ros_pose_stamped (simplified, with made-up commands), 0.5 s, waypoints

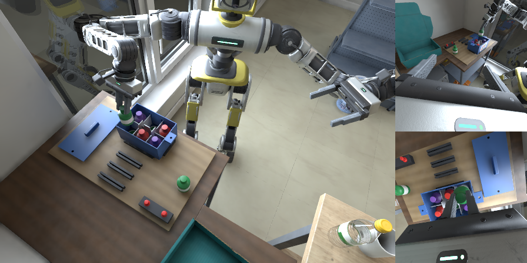R 398 -326 196, 31 -14 -94, -42 -91 0, 23. L 386 300 320, 32 -89 -32, -95 -28 -17, 110. Base. Camera 853 -41 837, -53 -3 -85, -13 99 5
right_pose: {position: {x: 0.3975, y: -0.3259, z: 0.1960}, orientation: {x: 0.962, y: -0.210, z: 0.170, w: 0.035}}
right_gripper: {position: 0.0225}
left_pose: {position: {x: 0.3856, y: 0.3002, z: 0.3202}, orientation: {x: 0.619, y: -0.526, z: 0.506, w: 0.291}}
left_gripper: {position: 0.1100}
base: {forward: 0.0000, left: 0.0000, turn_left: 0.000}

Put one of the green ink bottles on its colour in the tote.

right_pose: {position: {x: 0.3985, y: -0.3260, z: 0.1285}, orientation: {x: 0.962, y: -0.209, z: 0.170, w: 0.035}}
right_gripper: {position: 0.0135}
left_pose: {position: {x: 0.3855, y: 0.3003, z: 0.3202}, orientation: {x: 0.619, y: -0.526, z: 0.506, w: 0.291}}
